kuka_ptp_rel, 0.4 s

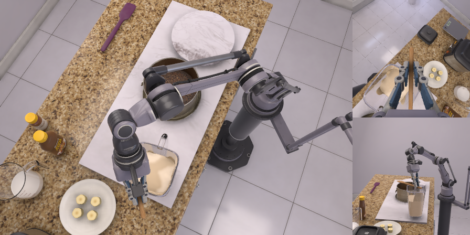R joints -9 36 63 32 77 98, 567 216 307, 14 54 -83, 99 -8 11, 11. Camera 484 276 1023, -11 -30 -95, -94 34 0

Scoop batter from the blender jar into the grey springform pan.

PTP_REL {A1 -10.00, A2 0.27, A3 -0.42, A4 -5.40, A5 5.24, A6 -0.50}
GRIP(0.0)
